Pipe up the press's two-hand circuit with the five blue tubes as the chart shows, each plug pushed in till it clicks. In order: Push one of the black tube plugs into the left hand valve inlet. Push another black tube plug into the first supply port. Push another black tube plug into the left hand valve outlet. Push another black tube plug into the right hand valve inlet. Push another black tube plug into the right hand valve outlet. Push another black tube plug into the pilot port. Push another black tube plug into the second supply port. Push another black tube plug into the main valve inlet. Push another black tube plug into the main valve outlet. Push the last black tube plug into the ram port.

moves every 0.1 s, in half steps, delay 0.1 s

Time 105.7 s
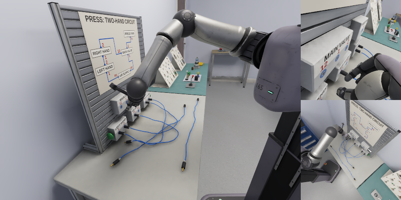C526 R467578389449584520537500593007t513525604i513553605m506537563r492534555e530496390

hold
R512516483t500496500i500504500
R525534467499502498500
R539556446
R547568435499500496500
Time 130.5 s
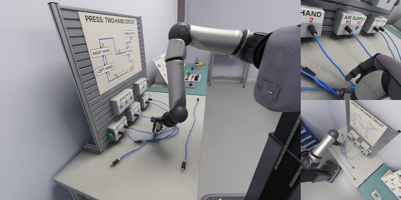C526 R494611378457590494487500599009t513524605i513555605m506537562r492534555e526507389

R485528494
R490520497
R496510498
hold
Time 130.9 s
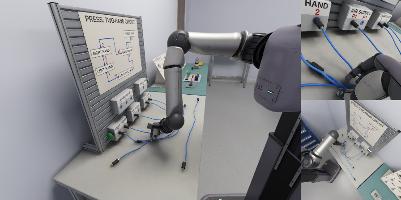C526 R491616377457590495488500599009t513524605i513555605m506537562r492534555e525512387

hold
hold
R504502499t500506500i501495500
R509504498
R509504498i501495500
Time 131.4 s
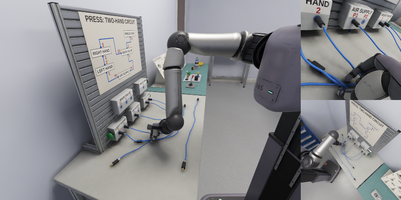C526 R491617377457590495488500599006t513526605i513553606m506537562r492534555e525513387

Rt500505500i500495500
Rt500505500i500495500
Rt500505500i500495500
Rt500505500i501494500
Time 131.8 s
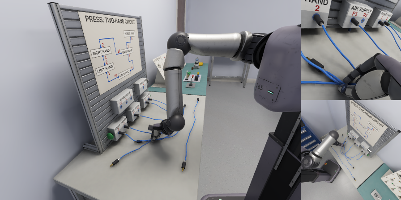C526 R492618377457590495488500599000t513532605i513547606m506537562r492534555e525514386

Rt500506500i501494499
Rt500508499i501493498
Ri501495498
Rt501510496i502490496m500500499r500500499
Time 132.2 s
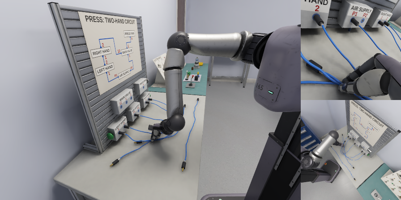C526 R492618377457590495488500599000t512533606i514546606m506537562r492534555e525514386

Rt501515495i503483494m500500497r500500497
Rt501516494i503481493
Rm500500497
R503496500m500500497r500500498
